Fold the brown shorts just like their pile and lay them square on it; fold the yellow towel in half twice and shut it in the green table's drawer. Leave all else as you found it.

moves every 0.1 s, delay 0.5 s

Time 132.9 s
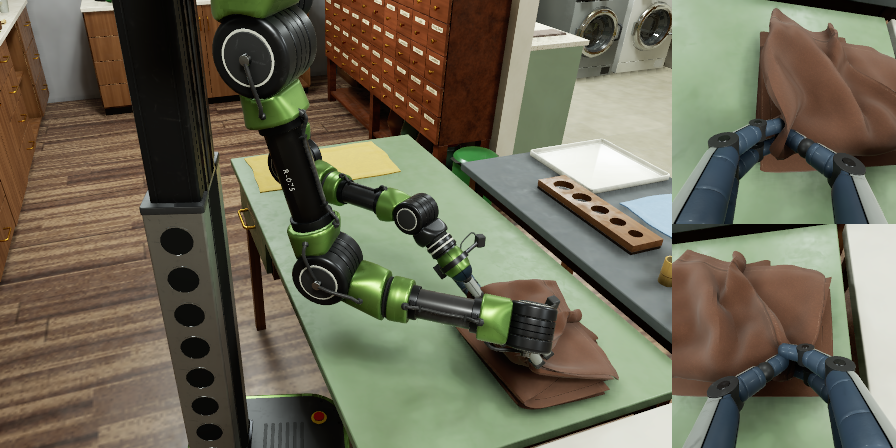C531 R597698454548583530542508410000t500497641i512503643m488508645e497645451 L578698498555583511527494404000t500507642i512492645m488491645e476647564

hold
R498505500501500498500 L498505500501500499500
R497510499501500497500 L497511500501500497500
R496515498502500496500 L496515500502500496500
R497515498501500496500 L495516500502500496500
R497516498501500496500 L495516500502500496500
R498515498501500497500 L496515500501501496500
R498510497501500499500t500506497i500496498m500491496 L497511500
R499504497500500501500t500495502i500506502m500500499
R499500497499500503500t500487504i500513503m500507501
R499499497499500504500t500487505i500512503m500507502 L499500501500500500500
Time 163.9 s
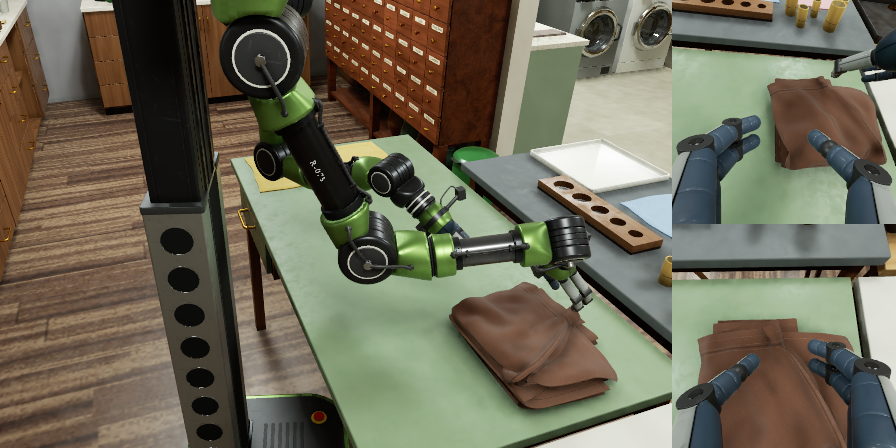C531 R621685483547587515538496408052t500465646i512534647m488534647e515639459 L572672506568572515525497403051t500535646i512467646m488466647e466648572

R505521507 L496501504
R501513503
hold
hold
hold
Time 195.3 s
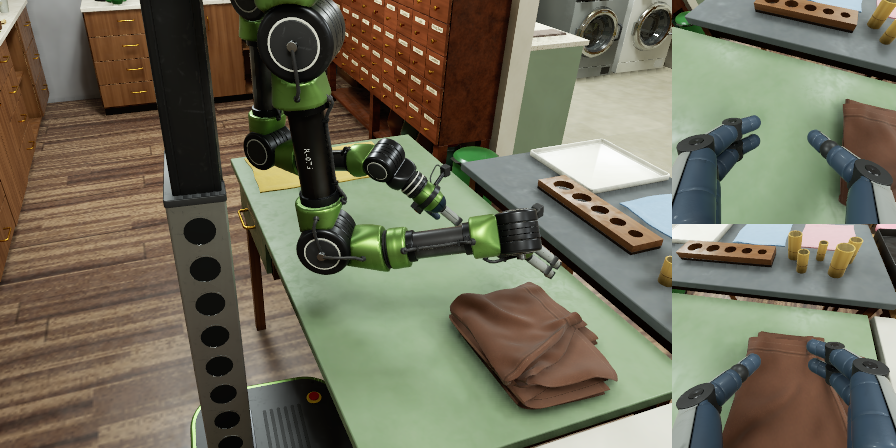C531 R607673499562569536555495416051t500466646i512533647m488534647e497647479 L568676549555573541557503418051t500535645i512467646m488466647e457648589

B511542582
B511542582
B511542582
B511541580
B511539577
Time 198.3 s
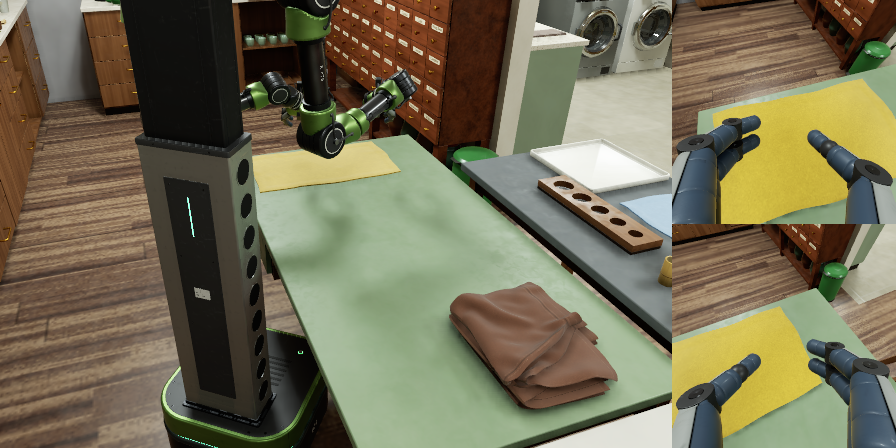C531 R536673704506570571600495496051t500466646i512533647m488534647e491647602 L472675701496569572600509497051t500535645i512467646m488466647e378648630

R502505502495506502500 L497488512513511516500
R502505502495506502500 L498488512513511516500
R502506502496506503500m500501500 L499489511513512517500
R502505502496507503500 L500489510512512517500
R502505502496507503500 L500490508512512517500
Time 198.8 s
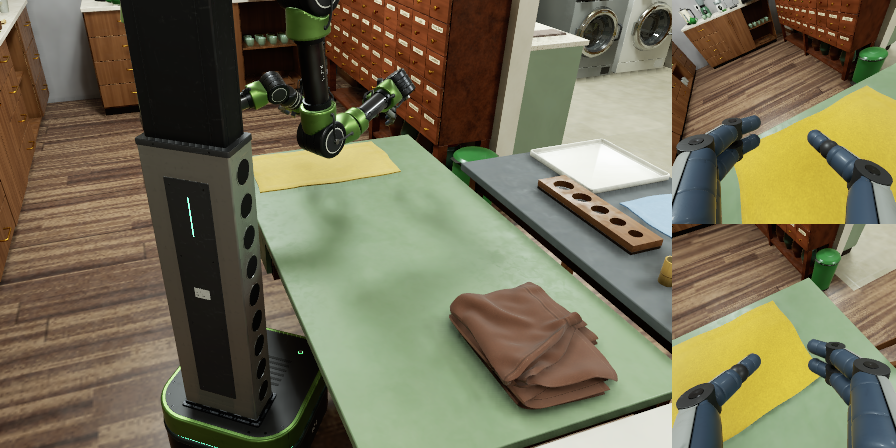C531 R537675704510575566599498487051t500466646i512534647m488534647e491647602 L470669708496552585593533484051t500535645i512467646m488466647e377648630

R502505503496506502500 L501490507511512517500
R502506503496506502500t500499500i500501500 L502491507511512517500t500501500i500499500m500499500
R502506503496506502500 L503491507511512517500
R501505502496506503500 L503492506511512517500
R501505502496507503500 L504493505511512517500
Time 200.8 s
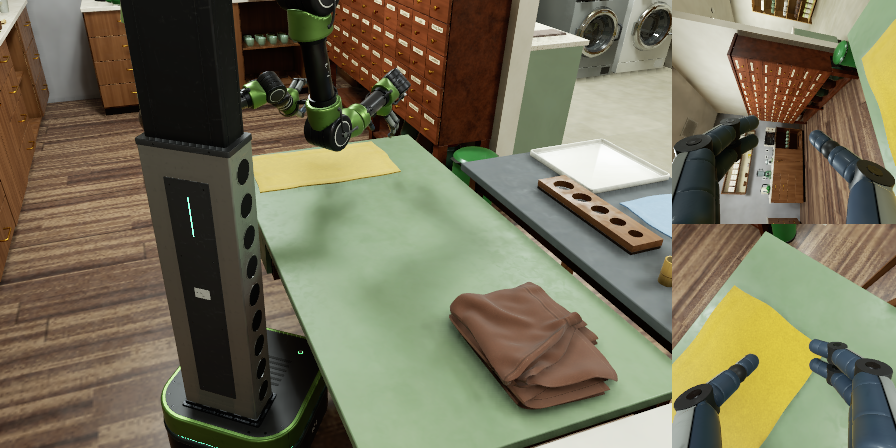C531 R541686710517591539586506449055t500463645i512535647m488535647e496646611 L477659719545508589496600493055t500537645i512465646m488465647e378648630

R500504505497506502500 L500511495505514519500
R500504505497506503500m500501500 L499512495505514519500
R500505505497507503500 L499512494505514519500
R500504505497507503500 L500513494505514519500
R500504506497506503500 L499514494504514519500
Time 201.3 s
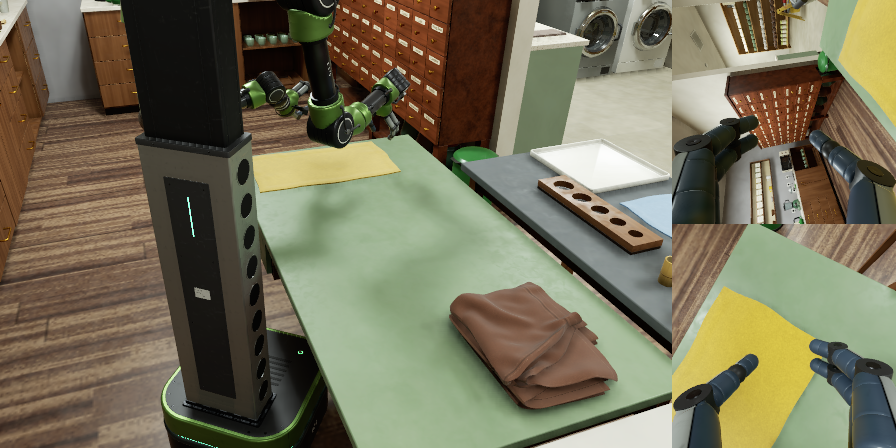C531 R542689712516593532581506441056t500463645i512536647m488536646e497645613 L479662718558514580471596504056t500537645i512464646m488464647e377648629

R499504506497506503500t500499500i500501500 L498514494503514518500t500501500i500499500m500499500
R499504506497506502500 L496514494503514518500
R499504505497507502500 L495515493503514518500
R499503506497507502500 L493516493502514519500
R499503506497507503500i500501500m500501500 L491516492502514519500
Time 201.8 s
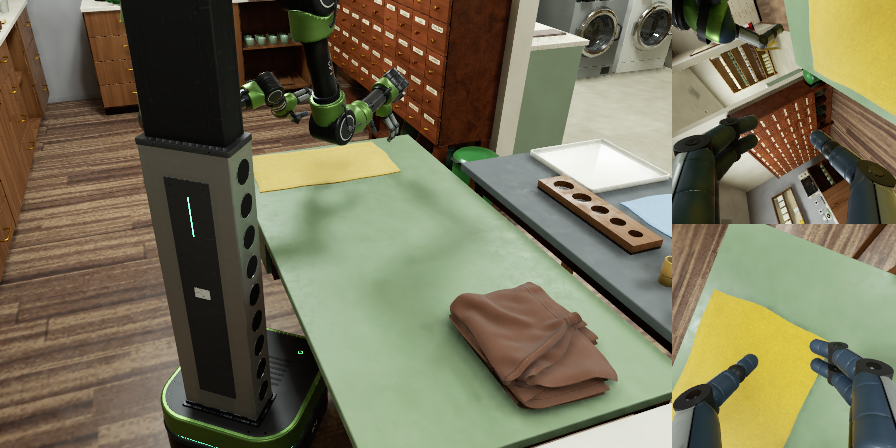C531 R542691714515596525573507432057t500463645i512536647m488536646e499644617 L480668715569528567446581522056t500537645i512464646m488464647e377648629

R499503506497506503500 L490516493502514519500
R498504506497506503500 L489516493502514519500
R498503507497506503500 L488516492501514519500
R498503507497506502500t500499500 L487516492500515519500i500499500m500499500
R499503506497506502500 L485516492500515519500
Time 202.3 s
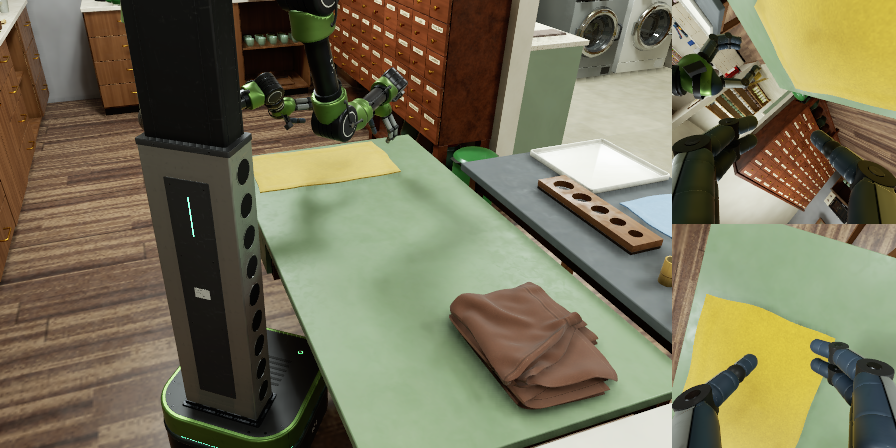C531 R542693717514597520567506426058t500462645i512537647m488536646e500643619 L478675713572543555433565537058t500538645i512463646m488463647e378648629

R498503506497507502500 L484516492500515519500
R498502507498507503500 L483515492500514519500
R497503507498507503500i500501500m500501500 L482514493499514518500t500501500m500499500
R498503507498506503500 L481514493499515518500
R498502508498506502500 L479514493498515519500
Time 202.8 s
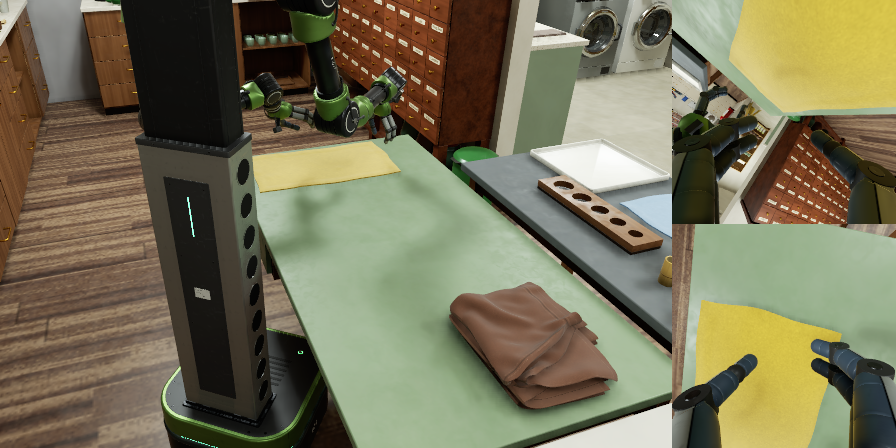C531 R542695720511599513559505419059t500462645i512537647m488537646e502642624 L473683709566564539427541555058t500538645i512463646m488463647e378648629

R498502508497506502500 L478513493498515519500
R497502507497506502500t500499500m500501500 L477512493498514519500i500499500
R497501508498506503500 L477510493498514518500
R496501508498506503500 L475509492497515518500
R496501509498507502500 L472508492497515518500
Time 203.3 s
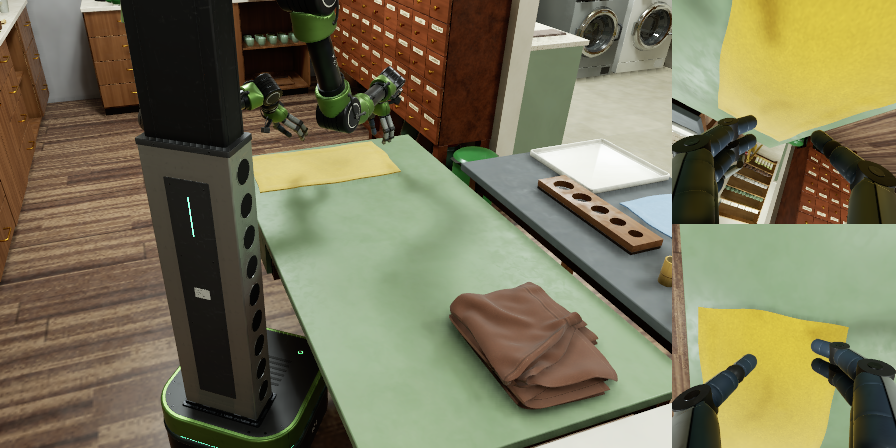C531 R541697723508599509551504414059t500461645i512538647m488537646e503640627 L466690706554580526432524569059t500539645i512463646m488462647e378648629

R496501509498506502500 L471506492497514517500
R497500507 L478504495497510512500
R498500502499502501500
hold
L499499499500500501500
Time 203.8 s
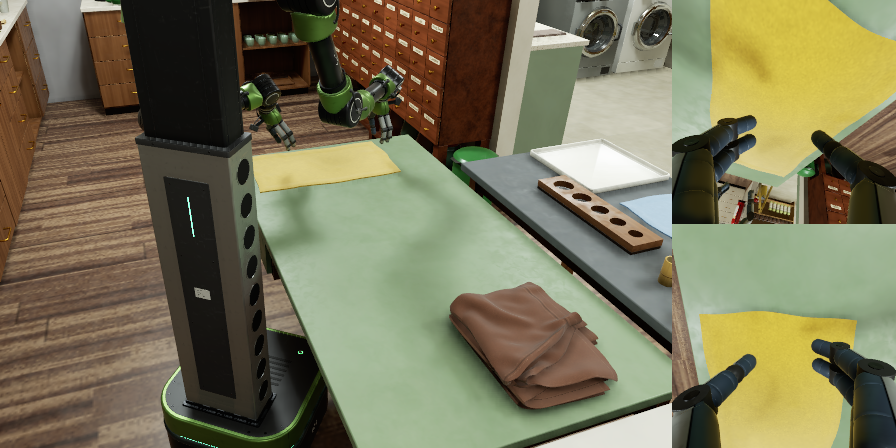C531 R540698727504600504542502409060t500461645i512538647m488538646e505638633 L455696702532594512446508584060t500539645i512462646m488462647e378648629

hold
hold
R500501500 L498502499500501501500
R500504500500501500500 L496506498499502503500
R500508501499502500500 L493511497499504505500
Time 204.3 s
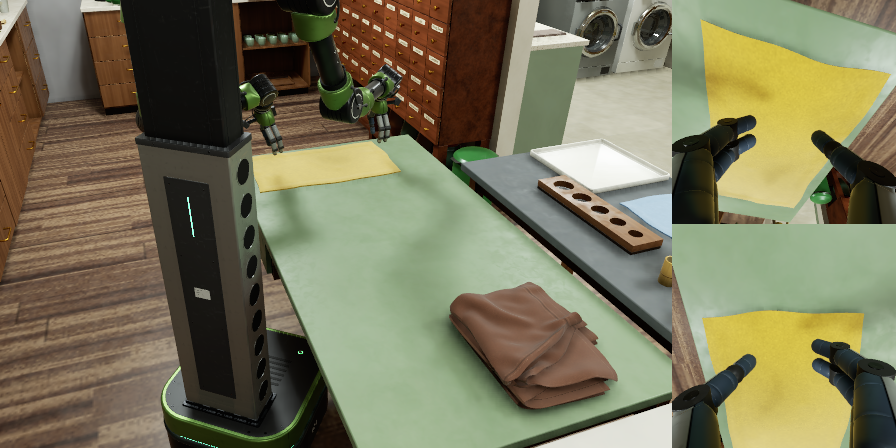C531 R539699729503600502537501407061t500461645i512538647m488538646e505637635 L448697701520598506455504589060t500539645i512462646m488462647e377648628

R500511501499503501500 L491514497498506507500
R500513501499503501500 L490516497498508508500
R500515500498504501500 L491516497497508509500
R500516500 L492517497497508510500
R500516501498503500500 L493517498497508509500
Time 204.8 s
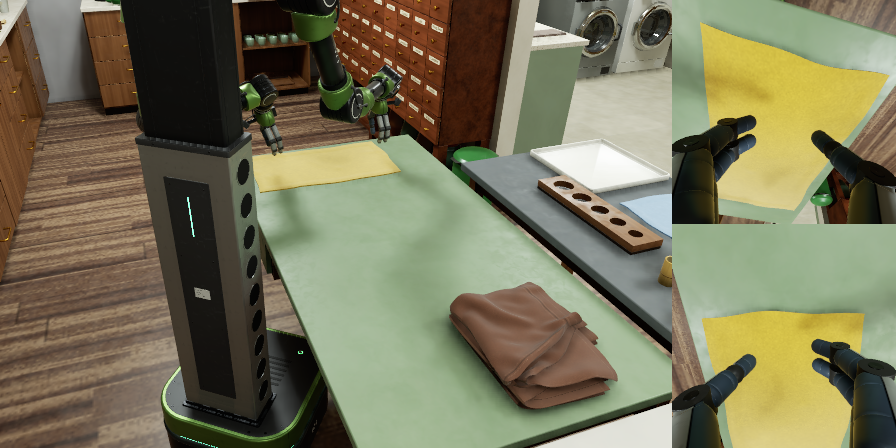C531 R539700729503600502537501407061t500461645i512538647m488538646e505636635 L447699701517598505456503590060t500539645i512462646m488462647e377648629

R500516501499502500500 L493518498
R500517501 L493519497499503503500
R500518500 L493519497
R500517500 L494519497
R500515500 L496516498
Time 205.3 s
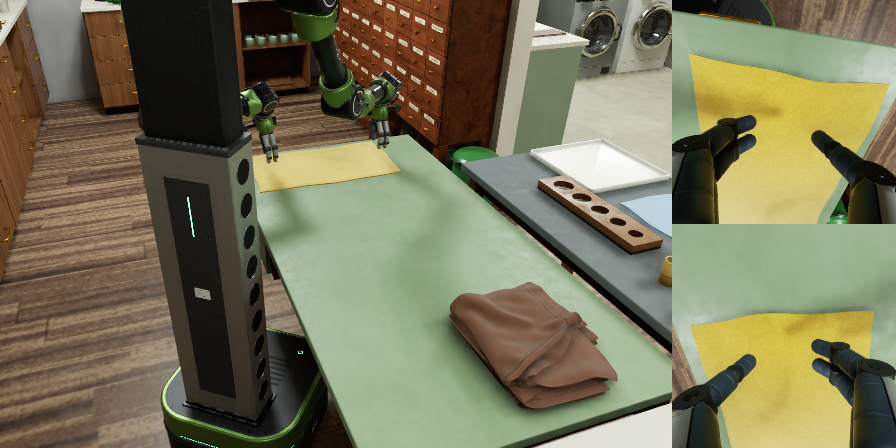C531 R540705730501600499532499405061t500461645i512538647m488538646e506635637 L444705700506600501465502594060t500539645i512462646m488462647e378648629

R499512499 L498512499
hold
hold
hold
L499500499
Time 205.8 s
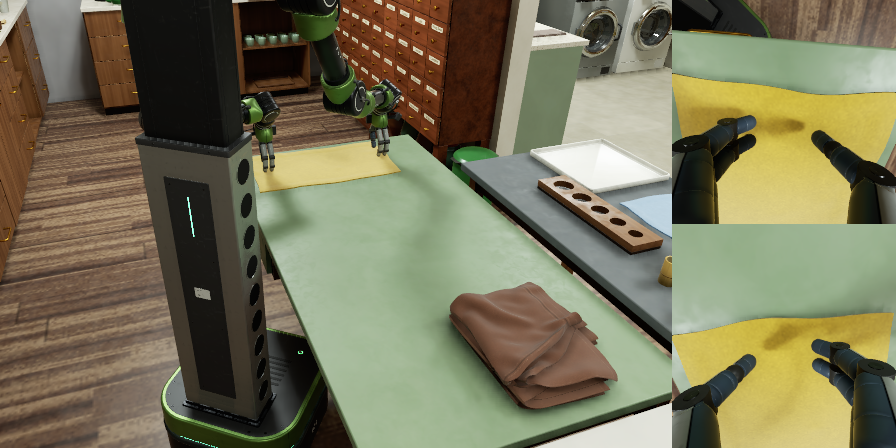C531 R540713731501600498531498405061t500461645i512538647m488538646e508633640 L441713699501600498470502595060t500539645i512462646m488462647e378648629

hold
hold
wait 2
L501500500
hold
hold
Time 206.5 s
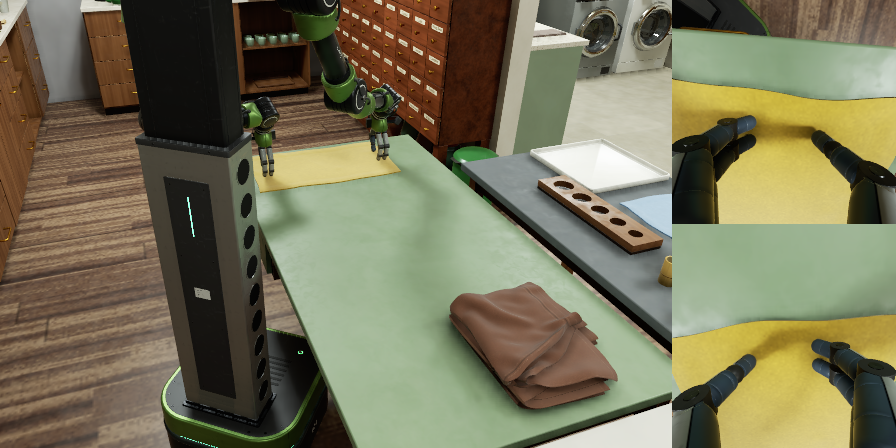C531 R540717731501600498531498405061t500461645i512538647m488538646e508632641 L440717699501600499470502595060t500539645i512462646m488462647e378648629

L499499499
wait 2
R499500499 L499500499
R499501499 L500501499
R500502499 L500503499
R500502499 L500503499
R500502499 L499503499
L499503499
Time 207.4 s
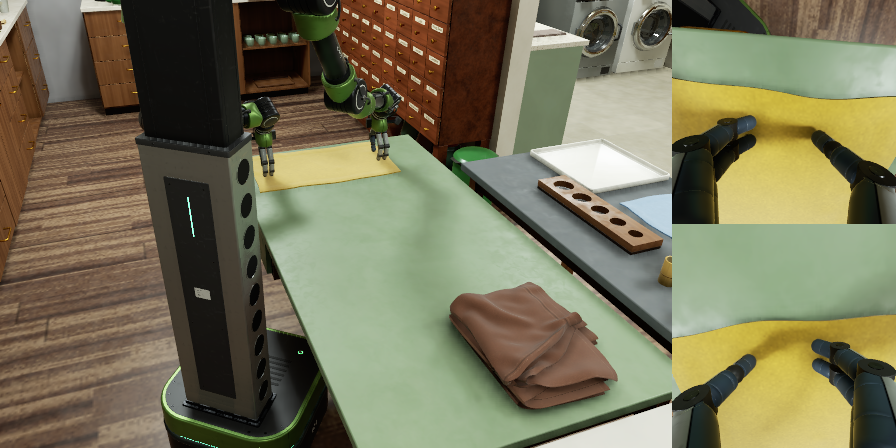C531 R540717731501600498531498405061t500461645i512538647m488538646e508632641 L441717699501600499470502595060t500539645i512462646m488462647e378648630

hold
R499501500 Li500500501
Rt500503500i500498500m500498500 Lt500497500i500502500m500502500
R499502499t500509499i500493500m500493500 Lt500491500i500506500m500506500
Rt500515498i500488499m500488499 Lt500486498i500511499m500511499
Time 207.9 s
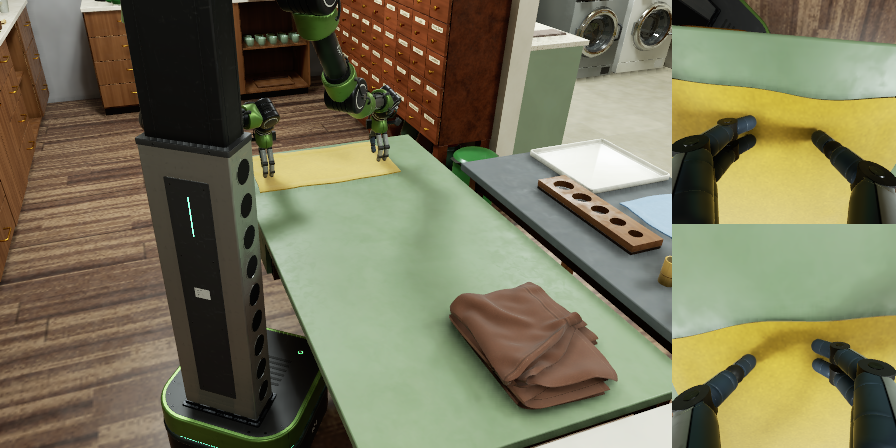C531 R540718730501600498531498405061t500461645i512538647m488538646e508632642 L441718699501600499470502595060t500539645i512462646m488462646e379648630

Rt500515497i500488498m500488498 Lt500486498i500511499m500512499
Rt500510499i500491499m500491499 Li500509499
Rt500504500i500494500m500494500 Lt500496500
R499501499t500500501i500497501m500497501 L499502500t500499501i500503501
Lt500501501
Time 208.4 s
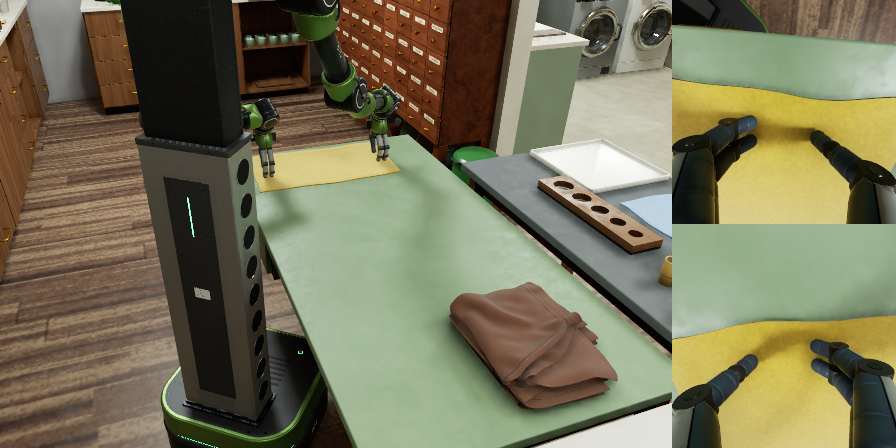C531 R540718731501600499531498405054t500465645i512535647m488535646e508632642 L441718699501600499470501595054t500535645i512464646m488464646e379648630

R499502499t500499501 Lt500501501m500501501
hold
R499502500t500498501i500501500m500500501 Lt500502501i500500501
Rt500495501i500504500m500504500 Lt500505501i500497500m500497500
Rt500491502i500508501m500507501 Lt500509501i500494500m500494500
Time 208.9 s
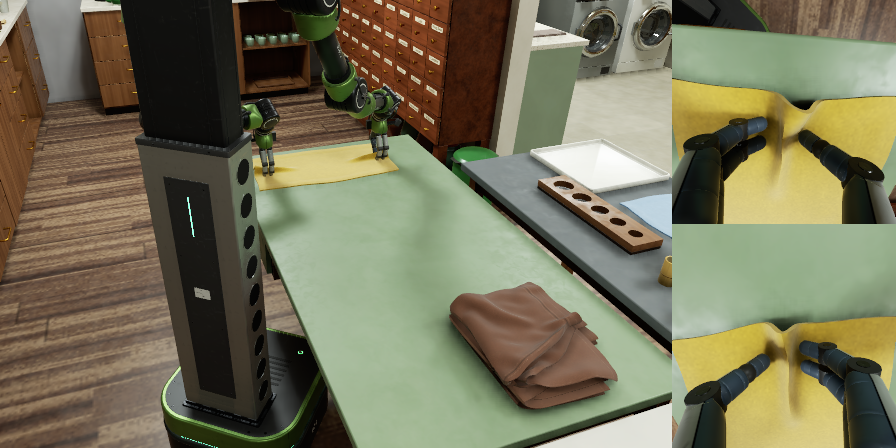C531 R540718730501600498531498405032t500476644i512525646m488525646e508632642 L441718699501600499470502595034t500524644i512474646m488474646e379648630

Rt500490501i500508500m500508500 Lt500510501i500493500m500493500
Rt500490501i500508501m500508501 L499502499t500509501i500492501m500493501
R499502498t500491501i500507501m500507501 Lt500508501i500493501m500494501
Rt500493501 Lt500507501i500494501m500495501
Rt500494500i500504500m500504500 Li500495501
Rt500502500i500498500m500498500 Lt500498500i500501500m500502500
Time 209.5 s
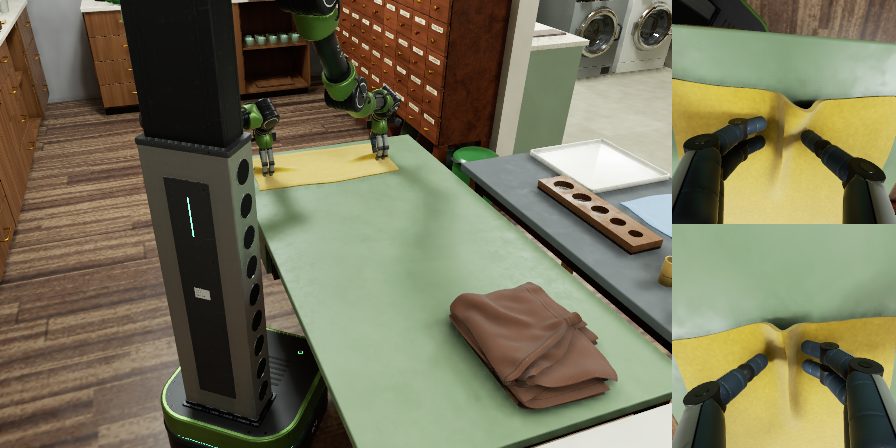C531 R540718731501600499531498405041t500471645i512529646m488529646e509631642 L441718699501600499470502595042t500529645i512471646m488471646e379648630

Rt500510499i500493499m500493499 Lt500491499i500507499m500507499
Rt500516497i500488498m500488498 Lt500485497i500511498m500511498
R499503498t500516496i500488498m500488498 Lt500484496i500512498m500512497
Rt500513497i500489498m500489498 Lt500487497i500511498m500511498
Rt500506500i500494500m500493500 Lt500494500i500507500
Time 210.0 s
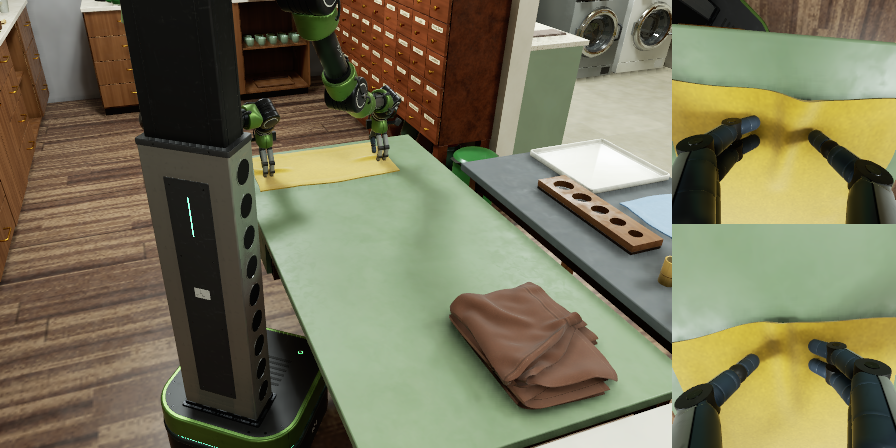C531 R540718731501600499531498405054t500464645i512535647m488534647e509632642 L441718699501600499470501595053t500536645i512466646m488466647e379648630

Rt500501502m500497501 Lt500500502i500503501m500503501
R499501499t500498502i500499501
L499502499i500500501
Rt500498501i500500501m500500501 Lt500502501m500500501
Rt500497501 Lt500503501i500499501m500499501
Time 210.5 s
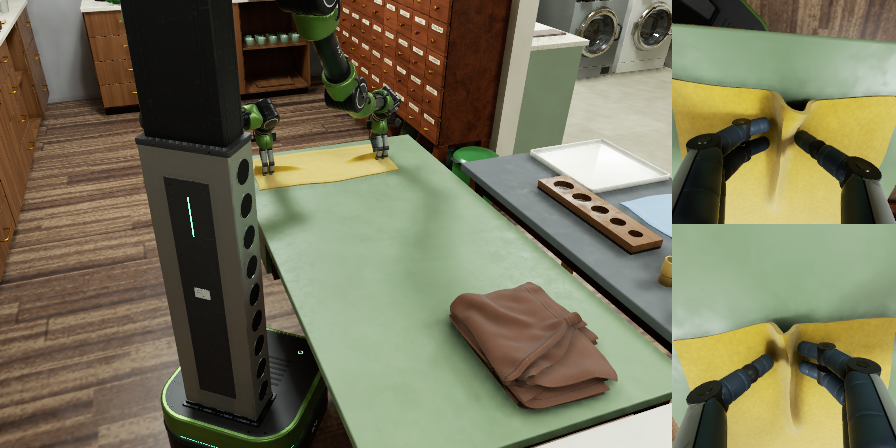C531 R540718731501600498531498405023t500482642i512522644m488522644e509632642 L441718699501600499470502595023t500518642i512479644m488479644e379648630

Ri500501501m500501501
R499503499t500496502 Li500498501m500498501
Rt500495502i500503501m500503501 Lt500505501i500496501m500496501
R499502499t500492502i500506501m500506501 Lt500508502i500494501m500494501
Rt500492501i500506501m500506501 Lt500508502i500493501m500493501
Rt500491501i500507501m500507501 Lt500508502i500492502m500493502
Rt500492501i500506501m500506501 L498502499t500507502i500493502m500493502
Rm500506501 Lt500507501i500494501m500494501
Rt500495501i500504501 Lt500507501i500494501
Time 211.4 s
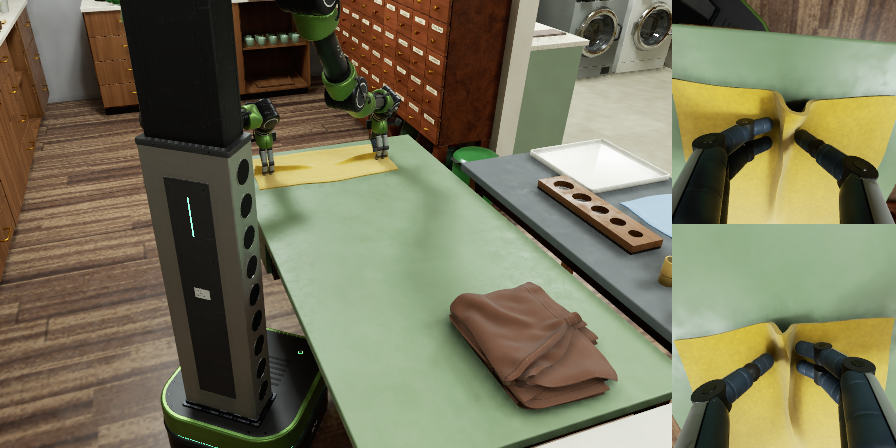C531 R540718731501600499531498405024t500480644i512521646m488521646e509631642 L441718699501600499470501595023t500520644i512480645m488480645e379648630

Rt500501500i500499500m500499500 Lt500499500i500501500m500502500
R499502498t500508498i500494499m500493499 Lt500493499i500506499m500506499
Rt500514496i500489497m500489497 L499502499t500487497i500510498m500511498
Rt500515496i500488497m500488497 Lt500484495i500512497m500513497
R499502499t500511497i500490498m500490498 L499502499t500487496i500510498m500511497
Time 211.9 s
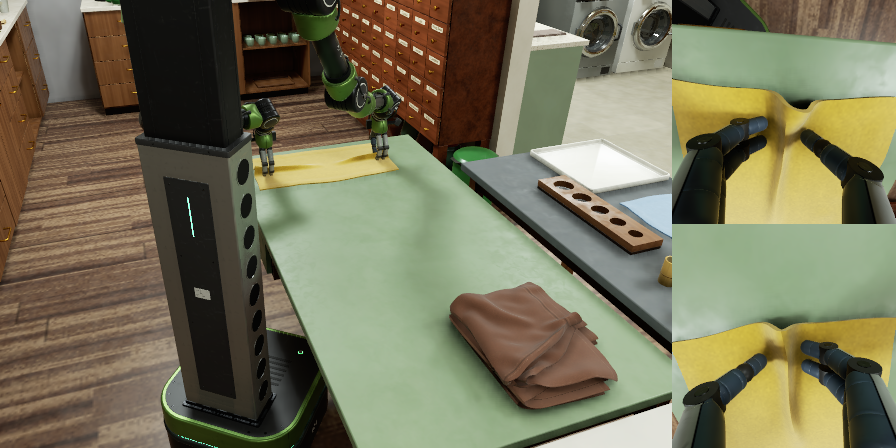C531 R540718731501600499531498405037t500472645i512527646m488527646e509631642 L441718699501600499470501595037t500527645i512474646m488473647e379648630

R499501499 Lt500493498
R499501499t500501501i500498501m500497501 L499501499t500499501i500502501m500502500
Rt500498502m500500501 L499501499t500503503i500499502m500500502
Rt500497503i500501502m500502502 L499502499t500504503i500498502m500498502
R499502499t500497502
Rt500497502i500502502
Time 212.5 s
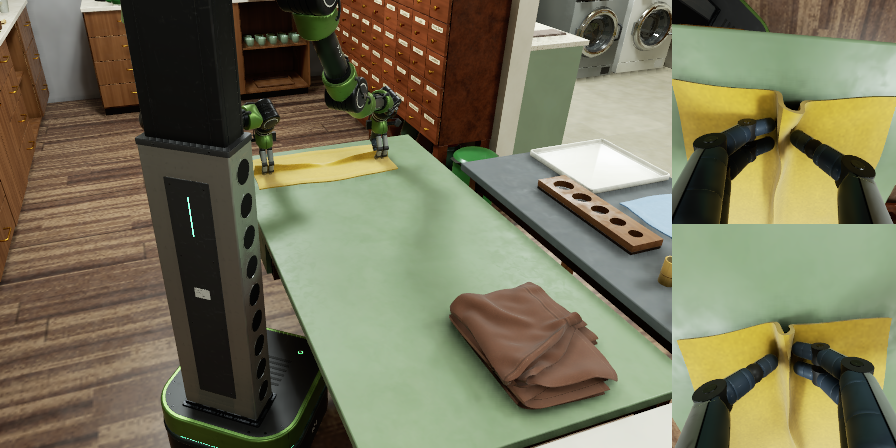C531 R540718731501600498531498405013t500486641i512516644m488516644e509632642 L441718699501600499470502595012t500513641i512484644m488484644e379648630

Ri500502501 Lt500503502i500497502
Rt500497502
Rt500495502i500504501m500504502 Lt500505502i500496502m500496502
Rt500494502i500505502m500505502 Lt500507502i500494502m500494502
R499502499t500493502i500506502m500506502
Rt500493501i500506501m500506501 Lt500507502i500493502m500494502
Rt500493501i500506501m500506501 L499503499t500507502i500493502m500494502
Rt500494501i500506501m500506501 L499502499t500507502i500493502m500494502
R499502498t500495501 Lt500507501i500493501m500494501
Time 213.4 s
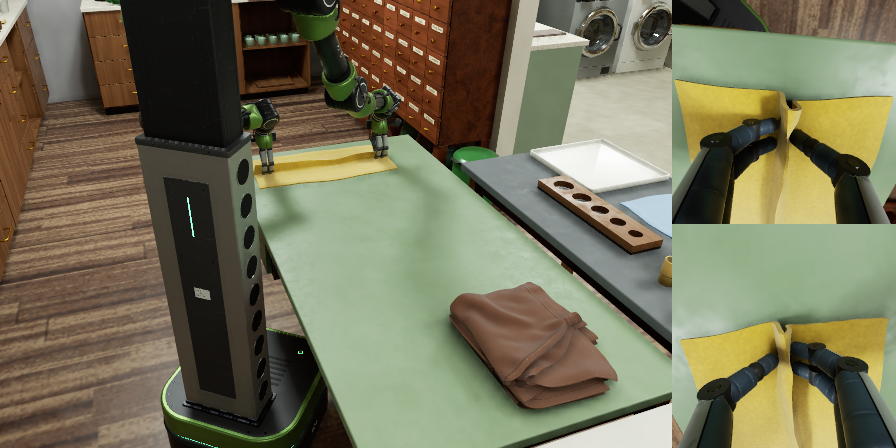C531 R540718731501600499531498405012t500485644i512515645m488515645e509631643 L441718699501600499470501595012t500514644i512486645m488486645e379648630

Rt500500501i500499500m500500501 Lt500499500i500499500m500501500
Rt500507498i500494499m500494499 Lt500494498i500504499m500505499
Rt500513496i500490497m500490497 Lt500489497i500508498m500508498
Rt500514495i500489497m500489497 L499502499t500486495i500511497m500511497
Ri500491497m500491497 Li500509498m500509497
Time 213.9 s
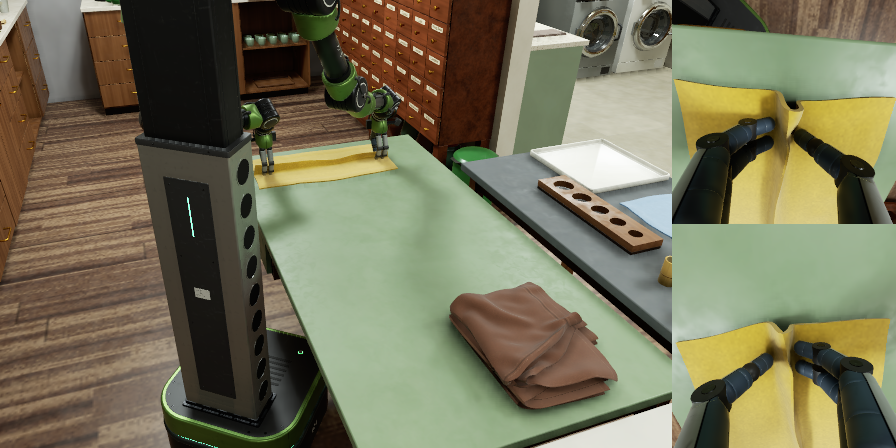C531 R540718731501600499531498405023t500479645i512520646m488519646e509631643 L441718699501600499470501595021t500520645i512481646m488481646e379648630

R499501499t500507498i500493499 Lt500492497i500507498m500508498
R499501499t500506498m500495499 Lt500496499i500504500m500505499
R499502499t500505499i500495499 L499502499t500497500i500503500m500504500
Rt500504499i500496499m500496500 Lt500499501i500501501m500502500
Rt500502500i500497500m500498500 Lt500500501i500500501m500501500
Rt500501500i500498500m500499500 Lt500501501i500499501
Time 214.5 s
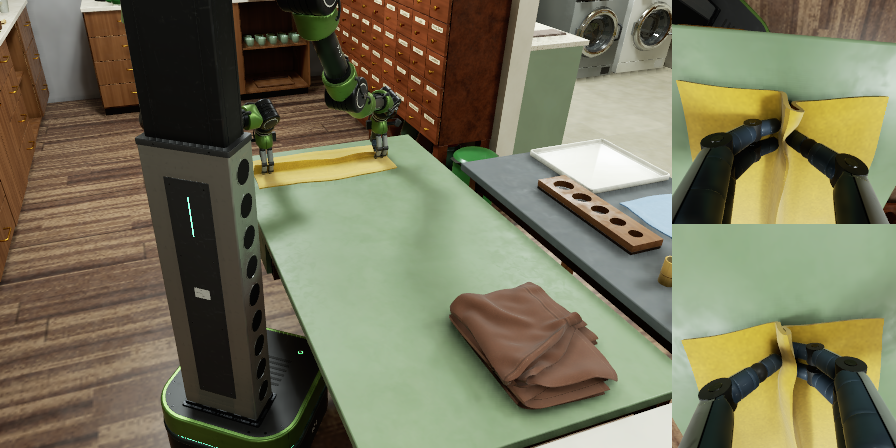C531 R540718731501600498531498405005t500490642i512512644m488511644e509632642 L441718699501600499470502595004t500509642i512489644m488488644e379648630

Rt500499501i500499501m500500501 L499503500t500501501m500500501
Rt500503499i500497499m500497500 Lt500499500i500501500m500502500
Rt500507497i500494498m500494498
Rt500509496i500492497m500493497 Lt500495498i500504499m500505498
R499502499 L499502499t500490496i500507498m500509497
Rm500493498
Li500507497
R499502499 Lt500491496i500508497
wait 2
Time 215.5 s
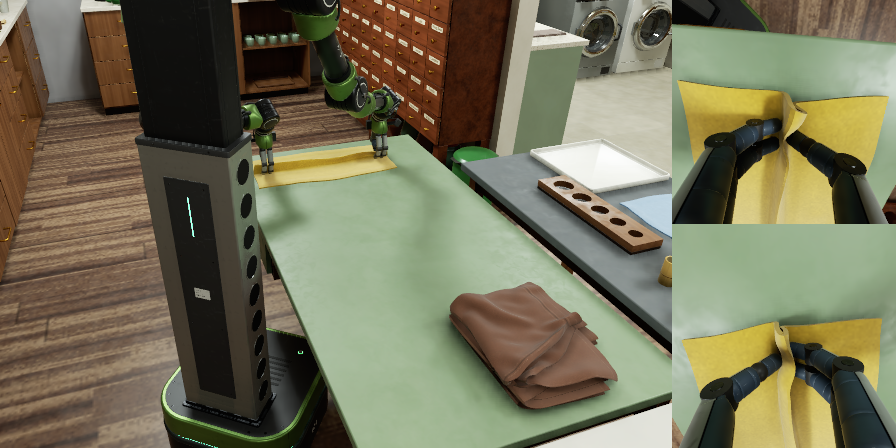C531 R540718731501600498531498405004t500490642i512511645m488510644e509631643 L441718699501600499470502595003t500510643i512490645m488489645e379648630

L499503500
hold
L499502500
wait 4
R499499499 L498498499
R499494499501500501500 L498494499501500501500
R500487499 L498487499
R500480499 L499481499m500509497
R501476499501501501500t500508497 L499477499
R500475498501501501500 L499476499501500501500
R501475498502501501500i500493498 L499476500502500501500t500490496
R501476499502501500500t500509497 L499476501502501501500
R502477498502502500500i500492497m500493497 L499477502502502501500
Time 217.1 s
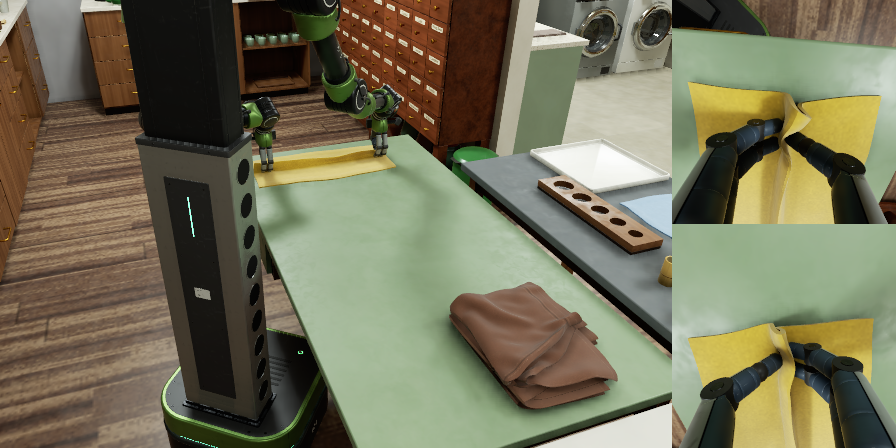C531 R540716731500600499531499405003t500490642i512510645m488509645e508632641 L441716699500600499470501595002t500509643i512491645m488490645e378648629

R502476497502502500500 L499477502502502501500
R502476496502502501500t500509496m500492497 L500477502502502500500
R502476495502502501500 L500476503502502500500
R502477494502502501500 L500477504502502500500
R503476494502503500500 L500477506502503501500
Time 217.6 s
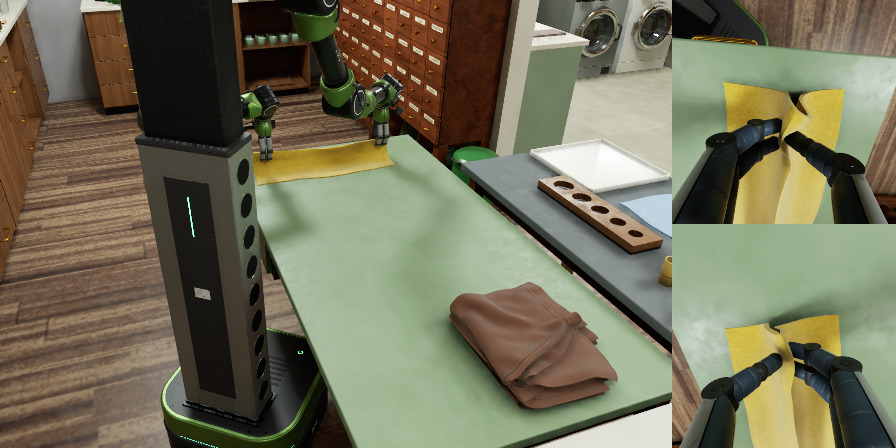C531 R541706730499600501530501404003t500490643i512510645m488510645e507635637 L440705699499600501470499595002t500509643i512491645m488490646e377648629

R504477493503504500500 L500478507503504501500
R505479492503506501500 L500479509504506501500
R506480491504507501500 L500480511504507501500
R506481490504507501500 L500481513504507501500m500509496
R506483488504507501500 L501483515504507501500
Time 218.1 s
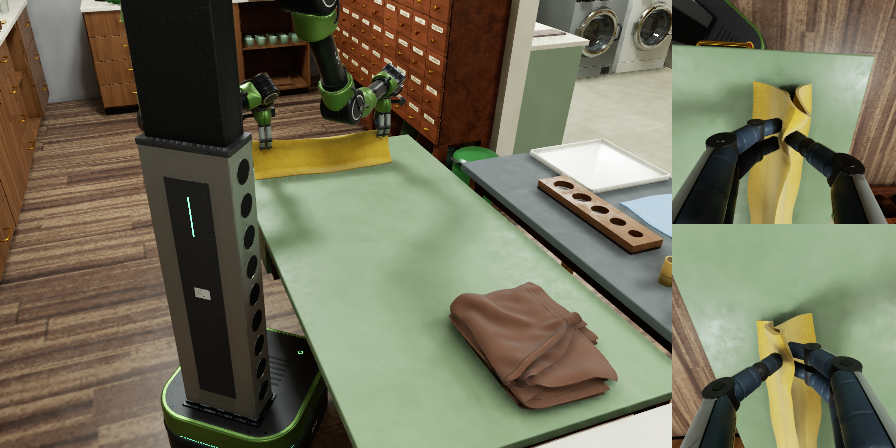C531 R542695729499600505526505404003t500490643i512510645m488510645e506637633 L441695701499600505474495596002t500509643i512491645m488490646e378648629

R507484488504507501500 L501485517505507501500
R507488486505508501500 L502488518505508500500
R507491485506509500500 L502491519506508500500
R505495483507509500500 L503495519507509500500
R505497483508509500500 L503497519508509500500
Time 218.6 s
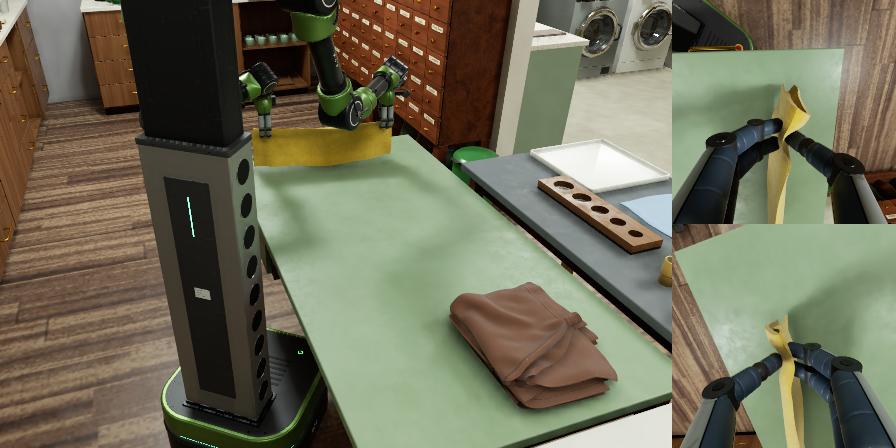C531 R544687725498599510518510402003t500490643i512510645m488510645e505639629 L441687706498600510482490598002t500509643i512491645m488490646e379648630

R504499483508509500500i500492497 L503499518509510500500
R504500484508509500500 L503500518509509500500
R503501487507508500500 L503502515508508500500
R502501490505507500500 L502502511506506500500
R501500494503504500500 L501501506
